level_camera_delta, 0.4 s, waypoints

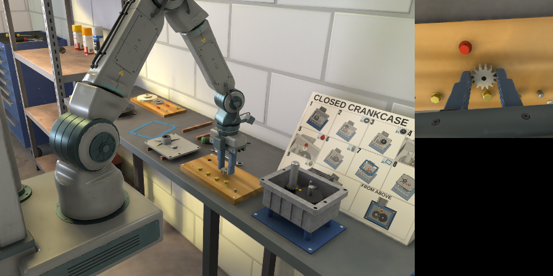R 69 532 980, 0 100 0, 67 0 -75, 33. Base. Camera 582, 1 40 92, 100 -2 0

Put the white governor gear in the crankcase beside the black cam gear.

R587405423501483500492 B500500500
